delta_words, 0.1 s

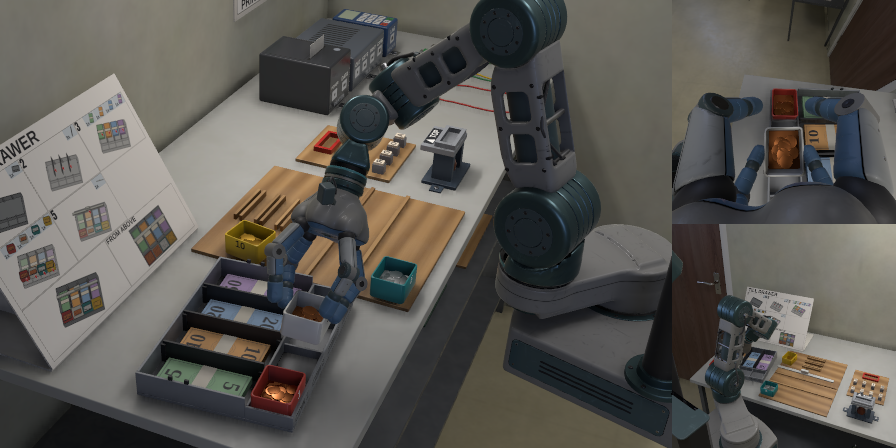R -5 781 1046, -26 73 -63, -56 41 72, 82, tips 0 -50 157, 50 0 158, 0 51 157, -51 0 157. Camera 909, 2 53 85, 100 -4 0

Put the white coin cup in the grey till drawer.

R left 13 down 12 near 23 tipleft 1 close 15t500500500i500500500m500486498r512500498
